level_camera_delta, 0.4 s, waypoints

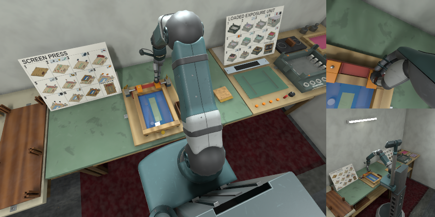R -39 693 608, -9 80 -60, 12 60 79, 16, tips 15 33 124, 24 63 125, 7 65 126. Base. Camera 766, 0 87 50, 100 0 0

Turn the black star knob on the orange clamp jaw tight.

R506501494500605500485t501503499i500498500m500495499 B500500500
